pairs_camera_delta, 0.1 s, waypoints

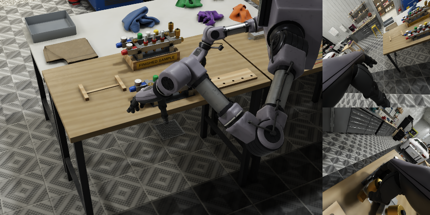R 192 -177 2226, 2 78 63, -73 43 -52, 34, tips 16 22 124, 23 72 125, 5 70 125, -11 40 66, -27 37 59. L -29 20 1407, 1 79 61, 76 40 -52, 96, tips 15 12 123, 26 -105 124, 5 -106 125, -16 -106 122, -40 -102 103. Base. Camera 1335, -1 -79 -61

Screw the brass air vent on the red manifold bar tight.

R: position x=-1 y=-1 z=-2 rotation rx=-0.9 ry=-20.9 rz=-16.2 grip=-7 thumb thumb_x=+0 thumb_y=+2 thumb_z=+0 index index_x=-1 index_y=-4 index_z=+0 middle middle_x=+0 middle_y=-5 middle_z=+0 ring ring_x=+0 ring_y=+0 ring_z=+0 little little_x=+0 little_y=+0 little_z=+0 | L: position x=+0 y=+0 z=+0 thumb thumb_x=+0 thumb_y=+0 thumb_z=+0 | base forward=+0 left=+0 turn_left=+0.0
